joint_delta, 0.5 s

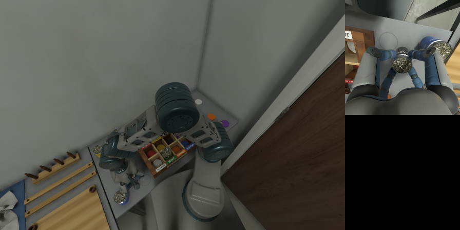R joints 32 -115 28 111 0 41 9, 249 277 63, 0 0 -100, 28 96 0, 48, tips 0 -34 158, 34 0 158, 0 33 158, -33 0 158. Torso joints 539. Base. Camera 13 139 756, 61 -20 -77, -31 -95 0

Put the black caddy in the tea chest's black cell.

R527509397524500578473483t500517493i474500488m500474488r524500489 B500500500
